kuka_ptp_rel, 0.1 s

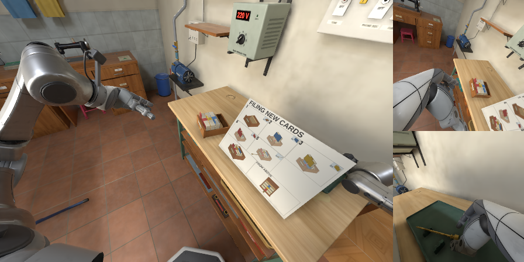R joints 8 70 -28 100 53 -20 74, 631 -467 819, 31 63 -72, 90 -44 0, 18, tips 15 27 134, 17 74 136, 7 47 81, -11 43 71. L joints 32 63 6 130 -105 92 -74, 498 222 1120, 21 -75 -62, -80 -50 34, 104, tips 9 10 133, 25 -112 135, 6 -113 135, -11 -113 131. Torso joints 692. Base. Camera 136 11 1395, 71 11 -69, 15 -99 0

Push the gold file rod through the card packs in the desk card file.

R: PTP_REL {A1 0.15, A2 -0.60, A3 -0.30, A4 -0.63, A5 -0.14, A6 0.24, A7 -0.39}
R: GRIP(17.8)
